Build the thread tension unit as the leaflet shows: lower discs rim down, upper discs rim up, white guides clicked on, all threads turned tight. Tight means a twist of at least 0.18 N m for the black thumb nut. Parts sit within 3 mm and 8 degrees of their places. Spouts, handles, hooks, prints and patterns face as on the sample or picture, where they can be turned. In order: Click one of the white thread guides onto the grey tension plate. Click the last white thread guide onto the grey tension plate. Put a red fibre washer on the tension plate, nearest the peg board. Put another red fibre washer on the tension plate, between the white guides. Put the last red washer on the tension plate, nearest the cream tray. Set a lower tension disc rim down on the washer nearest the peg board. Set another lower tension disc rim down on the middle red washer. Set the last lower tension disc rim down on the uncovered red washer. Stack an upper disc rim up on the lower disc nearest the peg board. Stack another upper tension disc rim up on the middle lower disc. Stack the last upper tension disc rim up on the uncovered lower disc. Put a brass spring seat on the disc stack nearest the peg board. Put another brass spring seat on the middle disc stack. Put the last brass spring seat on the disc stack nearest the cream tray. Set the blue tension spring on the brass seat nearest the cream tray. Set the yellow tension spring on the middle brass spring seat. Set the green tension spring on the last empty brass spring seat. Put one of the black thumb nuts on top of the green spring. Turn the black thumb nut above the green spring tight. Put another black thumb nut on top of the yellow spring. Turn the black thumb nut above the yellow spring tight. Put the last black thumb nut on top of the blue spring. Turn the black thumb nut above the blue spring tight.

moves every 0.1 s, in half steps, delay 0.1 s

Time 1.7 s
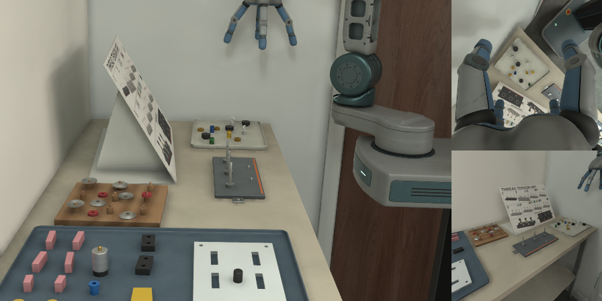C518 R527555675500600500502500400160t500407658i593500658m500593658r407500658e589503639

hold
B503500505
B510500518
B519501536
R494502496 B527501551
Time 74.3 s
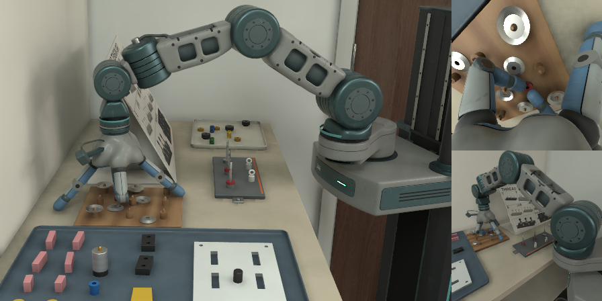C518 R453623531505600501474500596010t500485627i622500640m500515627r377500639e515534548

Ri493500506m500495497r507500506
Rt500503498i502500498r499500499
Ri503500497r498500498
Ri504500496m500495495
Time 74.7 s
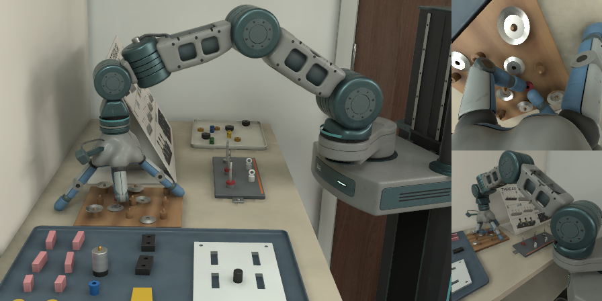C518 R453623531505600501474500596010t500486627i621500641m500515628r377500639e516534548

Ri504500496
Ri502500498r502500502
Rm500495496
hold
hold
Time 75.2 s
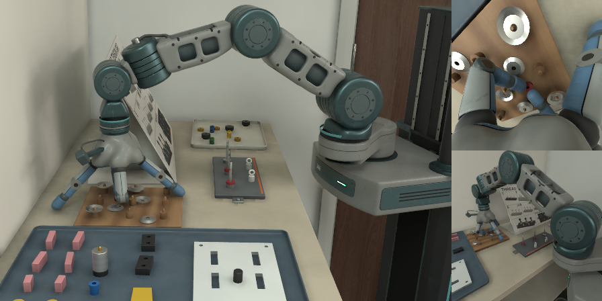C518 R453623531505600501474500596010t500486627i625500637m500515628r376500638e516534548

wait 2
R500494500
R500484500
R500468500
R502456501i498500502r499500499
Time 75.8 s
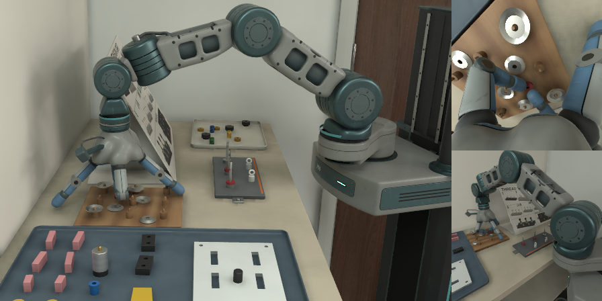C518 R453622531505600501474500596010t500486628i625500637m500515628r377500639e516534548

R508452503500502500500
R513452505500504500500
R525458507500506500500
R535464510500508500500e538476501
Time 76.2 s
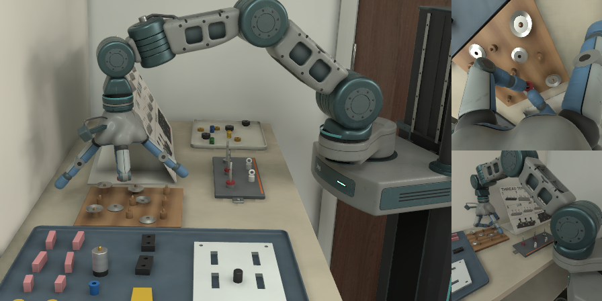C518 R455611532504600501476500597010t500486628i623500639m500515628r377500639e519529549

R545472512500512500500
R555478513500516500500
R565486519500518500500
R577490521500522500500
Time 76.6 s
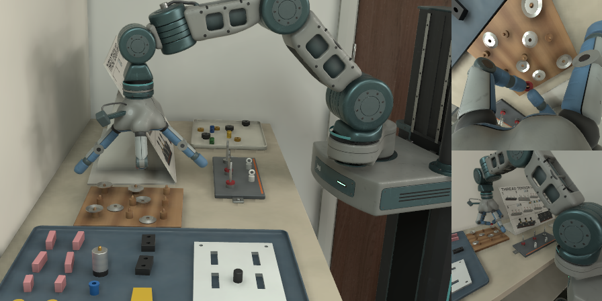C518 R465605535504600500485500599010t500486628i623500639m500515628r376500639e529522549

R591494524500526500500
R603494528500530500500
R608494532502530501500
R608494532502530501500
